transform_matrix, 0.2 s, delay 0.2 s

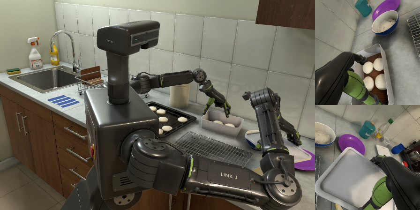R 557 -123 1073, 1 -1 -100, 100 -5 1, 96, tips 16 -26 115, 22 119 115, 4 120 118, -11 119 114, -28 112 97. L 608 321 992, 2 3 -100, -86 51 0, 96, tips 16 12 123, 23 -106 124, 6 -105 126, -10 -40 66, -22 -39 60. Base. Camera -145 -723 1575, 35 85 -40, 93 -36 3
right matrix: 0.054 0.999 0.005 0.557 0.998 -0.054 -0.008 -0.123 -0.007 0.006 -1.000 1.073; gripper: 0.096; thumb: 0.016 -0.026 0.115; index: 0.022 0.119 0.115; middle: 0.004 0.120 0.118; ring: -0.011 0.119 0.114; little: -0.028 0.112 0.097
left matrix: -0.509 -0.861 0.019 0.608 -0.860 0.509 0.033 0.321 -0.038 0.000 -0.999 0.992; gripper: 0.096; thumb: 0.016 0.012 0.123; index: 0.023 -0.106 0.124; middle: 0.006 -0.105 0.126; ring: -0.010 -0.040 0.066; little: -0.022 -0.039 0.060
base: 0.000 0.000 0.000

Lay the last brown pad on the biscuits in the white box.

right matrix: 0.054 0.999 0.005 0.557 0.998 -0.054 -0.007 -0.123 -0.007 0.005 -1.000 1.073; thumb: 0.014 -0.023 0.116; index: 0.021 0.110 0.119; middle: 0.005 0.114 0.119; ring: -0.012 0.114 0.116
left matrix: -0.455 -0.890 0.023 0.602 -0.890 0.456 0.023 0.331 -0.032 -0.010 -0.999 0.994; gripper: 0.073; thumb: 0.015 -0.005 0.125; index: 0.024 -0.091 0.126; middle: 0.006 -0.094 0.126; little: -0.021 -0.039 0.060
